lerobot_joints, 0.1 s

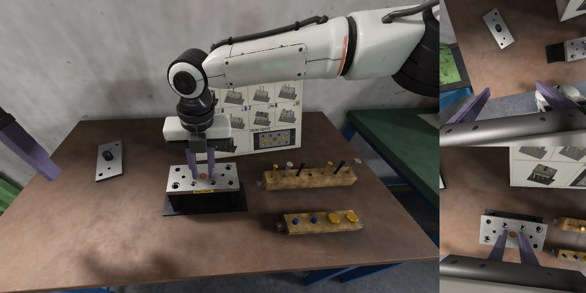R joints 110 3 -108 86 111 -76 73, 429 43 134, 0 0 -100, 6 -100 0, 30. L joints 122 78 -96 116 -72 110 -139, 346 372 250, 0 0 -100, 0 -100 0, 128. Torso joints 355. Base. Camera 151 0 507, 71 0 -71, 0 -100 0
{"right_j1.pos": 109.6, "right_j2.pos": 3.1, "right_j3.pos": -107.7, "right_j4.pos": 85.7, "right_j5.pos": 111.5, "right_j6.pos": -75.8, "right_j7.pos": 73.3, "right_grip.pos": 23, "left_j1.pos": 122.0, "left_j2.pos": 78.4, "left_j3.pos": -95.9, "left_j4.pos": 116.3, "left_j5.pos": -72.3, "left_j6.pos": 109.7, "left_j7.pos": -139.3, "left_grip.pos": 100, "t1.pos": 355.3, "forward.pos": 0.0, "left.pos": 0.0, "turn_left.pos": 0.0}

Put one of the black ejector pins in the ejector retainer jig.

{"right_j1.pos": 110.8, "right_j2.pos": 5.2, "right_j3.pos": -106.9, "right_j4.pos": 86.9, "right_j5.pos": 112.1, "right_j6.pos": -77.1, "right_j7.pos": 72.5, "right_grip.pos": 23, "left_j1.pos": 122.0, "left_j2.pos": 78.4, "left_j3.pos": -95.9, "left_j4.pos": 116.3, "left_j5.pos": -72.3, "left_j6.pos": 109.7, "left_j7.pos": -139.2, "left_grip.pos": 100, "t1.pos": 355.3, "forward.pos": -0.1, "left.pos": 0.0, "turn_left.pos": 0.0}
